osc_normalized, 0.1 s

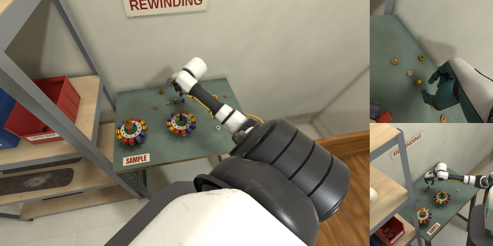R 484 -456 932, 0 0 -100, 97 -23 0, 11, tips 15 28 124, 15 66 126, 6 43 74, -10 40 66, -22 39 59. Base. Head -45 55. Camera 41 -58 1528, 40 -40 -82, -71 -71 0

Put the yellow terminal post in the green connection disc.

[0.002, 0.001, -0.001, 0.000, 0.000, 0.000, 0.77, 0.000, 0.000, 0.000, 0.000, 0.000, 0.000, 0.000, 0.000, 0.000, 0.000, 0.000, 0.000, 0.000, 0.000, 0.000, -0.046, -0.084, 0.040, 0.000, 0.000]
